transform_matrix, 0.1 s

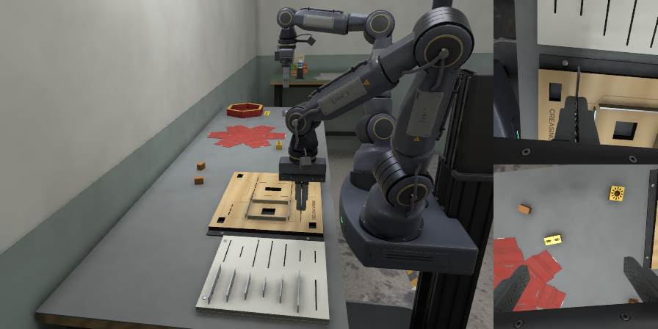R 373 -361 276, 0 0 -100, 0 100 0, 110. L 296 219 65, 0 1 -100, 100 1 0, 1. Base. Camera 282 1065 512, 16 -91 -37, -99 -17 -3
right matrix: -1.000 0.000 -0.002 0.373 0.000 1.000 -0.001 -0.361 0.002 -0.001 -1.000 0.276; gripper: 0.110
left matrix: -0.009 1.000 0.000 0.296 1.000 0.009 0.008 0.219 0.008 0.000 -1.000 0.065; gripper: 0.001
base: 0.000 0.000 0.000

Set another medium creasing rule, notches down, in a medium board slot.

right matrix: -1.000 0.000 -0.001 0.373 0.000 1.000 -0.001 -0.361 0.001 -0.001 -1.000 0.276
left matrix: -0.010 1.000 0.001 0.306 1.000 0.010 0.000 0.163 0.000 0.001 -1.000 0.064; gripper: 0.000
